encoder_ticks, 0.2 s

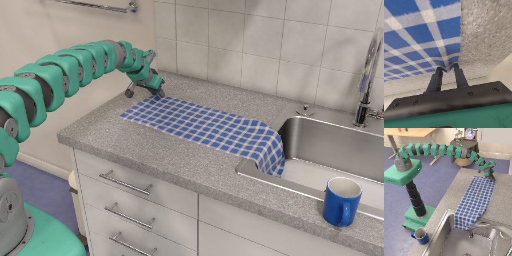R joints -19 30 2 3 -15 14 25, 915 198 18, 61 -1 -79, 3 100 1, 28. Torso joints 437. Camera -257 -625 713, 74 43 -51, 49 -87 -1
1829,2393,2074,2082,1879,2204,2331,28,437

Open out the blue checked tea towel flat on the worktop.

1833,2392,2074,2084,1881,2202,2328,18,437
